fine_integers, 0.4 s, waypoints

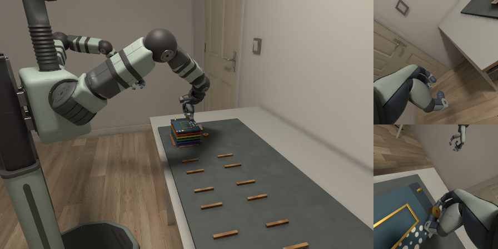R 529 -147 82, 0 0 -100, 22 97 0, 11, tips 14 23 90, 14 55 92, 5 37 54, -9 36 48. L 500 278 136, 0 0 -100, -99 17 -1, 15, tips 14 -20 91, 14 -59 92, 5 -36 62, -8 -34 55. Base. Camera -69 -931 469, 55 74 -39, 79 -61 -2
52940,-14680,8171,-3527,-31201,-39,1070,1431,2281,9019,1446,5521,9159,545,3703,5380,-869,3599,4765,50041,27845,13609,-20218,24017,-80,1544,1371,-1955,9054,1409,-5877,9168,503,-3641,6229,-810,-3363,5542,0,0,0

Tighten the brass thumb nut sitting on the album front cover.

53029,-14808,8104,-17427,-26099,-30,0,1531,2882,8819,1546,4721,8859,546,3723,5355,-867,3642,4664,50089,27854,13580,-20218,24016,-70,1548,1359,-1950,9054,1410,-5882,9163,505,-3642,6201,-811,-3361,5486,2,1,1
